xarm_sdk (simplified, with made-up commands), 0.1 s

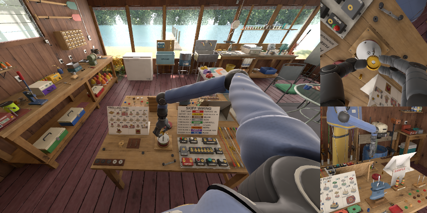R 662 -265 166, 0 0 -100, -30 95 0, 28, tips 0 -27 158, 15 22 160, -15 23 160. Base. Camera 137 -39 938, 72 -28 -63, -37 -93 0
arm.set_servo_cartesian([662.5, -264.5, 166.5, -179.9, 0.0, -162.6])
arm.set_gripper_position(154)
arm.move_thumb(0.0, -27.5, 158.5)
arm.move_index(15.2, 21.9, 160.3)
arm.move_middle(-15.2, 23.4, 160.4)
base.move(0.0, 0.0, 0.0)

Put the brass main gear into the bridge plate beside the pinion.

arm.set_servo_cartesian([658.0, -266.1, 164.0, -178.5, -0.6, -162.6])
arm.set_gripper_position(72)
arm.move_thumb(0.0, -21.4, 155.5)
arm.move_index(15.2, 17.9, 158.3)
arm.move_middle(-15.2, 17.3, 157.4)
